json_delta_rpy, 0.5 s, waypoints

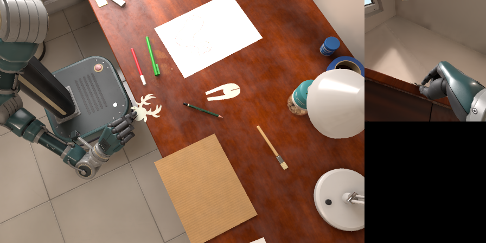R 194 -389 753, 95 28 -10, 13 -9 99, 0, tips 15 36 124, 16 54 126, 6 43 74, -10 41 66, -21 39 60. Camera 215 -717 1650, 11 26 -96, 90 -44 -1

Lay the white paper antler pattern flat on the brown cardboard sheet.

{"arm": {"position": {"x": 0.0, "y": 0.3, "z": 14.8}, "rotation": {"roll": -0.1, "pitch": 0.1, "yaw": 0.0}, "thumb": {"thumb_x": 0.0, "thumb_y": 8.1, "thumb_z": 0.4}, "index": {"index_x": 1.0, "index_y": -6.4, "index_z": -0.8}, "middle": {"middle_x": -0.2, "middle_y": 0.6, "middle_z": 0.8}, "ring": {"ring_x": -0.1, "ring_y": 0.1, "ring_z": -0.5}, "little": {"little_x": -0.6, "little_y": 0.0, "little_z": 0.0}}}
